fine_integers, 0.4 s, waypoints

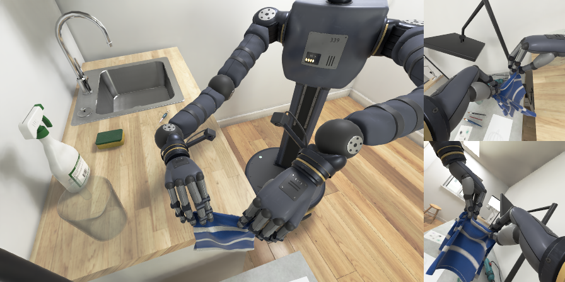R 813 -108 1074, 53 61 -59, 39 45 81, 0, tips 15 41 125, 22 52 126, 7 52 126, -12 46 121, -28 49 110. L 787 -24 1075, 29 -32 -90, -90 22 -37, 0, tips 19 -49 124, 23 -60 128, 4 -43 122, -12 -47 121, -28 -49 109. Camera 972 12 1482, -61 -36 -71, -46 89 -5
81307,-10811,107404,8897,23919,12099,0,1485,4061,12485,2190,5174,12612,666,5234,12581,-1211,4645,12126,-2785,4876,10963,78695,-2419,107496,-18120,24185,-6860,0,1902,-4895,12411,2336,-5971,12807,389,-4302,12248,-1246,-4704,12122,-2794,-4920,10941

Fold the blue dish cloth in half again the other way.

81725,-10459,107373,9465,23536,11904,0,2102,8293,9950,1814,2647,11355,507,3993,11935,-1213,4713,12128,-2776,4874,10963,79095,-1920,107565,-18128,24177,-6852,0,2101,-8886,9902,1820,-2472,11140,510,-3841,11964,-1249,-4719,12130,-2771,-5004,10941
